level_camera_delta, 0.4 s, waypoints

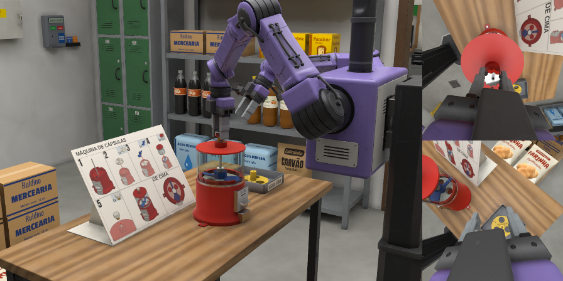R 116 374 1861, -54 82 -19, -32 0 95, 60. L 29 383 1583, 0 100 0, -50 0 86, 34. Base. Camera 1420, 0 25 97, 100 0 0

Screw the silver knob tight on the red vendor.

R500500500 L500500500500511500466 B500500500
